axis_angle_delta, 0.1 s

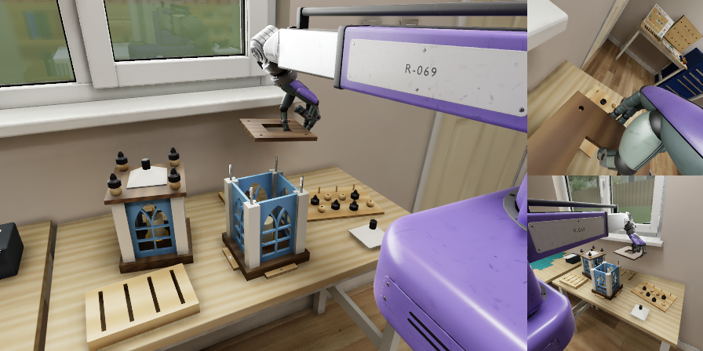R 697 -6 261, 1 10 -100, -10 -99 -10, 43, tips 15 16 122, 24 75 123, 6 75 123, -8 28 64, -17 31 56. Base. Camera -79 421 550, 82 -35 -44, -39 -92 1

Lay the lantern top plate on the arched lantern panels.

position: -1.7 0.9 5.4; rotation: -0.42 0.25 0.87 0.6; gripper: 2.8; thumb: 0.2 2.7 -0.7; index: -0.2 -1.4 -0.2; middle: 0.0 -1.3 -0.3; ring: 0.0 0.0 -0.1; little: 0.0 0.0 0.1
